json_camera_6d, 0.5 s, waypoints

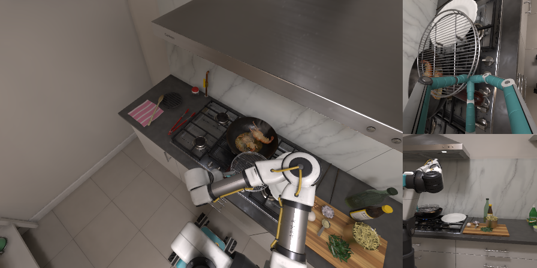R 162 230 900, 64 18 75, -68 59 43, 0, tips 0 -8 197, 3 4 199, -3 4 199. Base. Camera 1074, 0 -54 -84
{"arm": {"position": [0.162, 0.230, 0.900], "rotation": [0.365, 0.783, -0.504, -0.677, 0.594, 0.434], "gripper": 0.000, "thumb": [0.000, -0.008, 0.197], "index": [0.003, 0.004, 0.199], "middle": [-0.003, 0.004, 0.199]}, "base": [0.000, 0.000, 0.000]}

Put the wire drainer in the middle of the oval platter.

{"arm": {"position": [0.161, 0.230, 0.899], "rotation": [0.365, 0.783, -0.505, -0.673, 0.596, 0.438], "gripper": 0.065, "thumb": [0.000, 0.026, 0.181], "index": [-0.039, -0.023, 0.169], "middle": [0.039, -0.022, 0.169]}, "base": [-0.001, 0.009, 0.001]}
